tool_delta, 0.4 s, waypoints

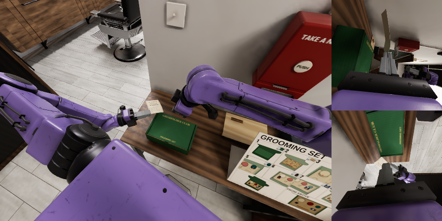R 42 413 282, -25 93 28, -39 17 -91, 0. L -92 560 360, 96 0 28, 0 -100 0, 0. Base. Head 35 56. Camera 713, 0 83 56, 100 0 0

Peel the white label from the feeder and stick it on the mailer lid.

R557455581501500499501 L451495516501460500501 B500500500
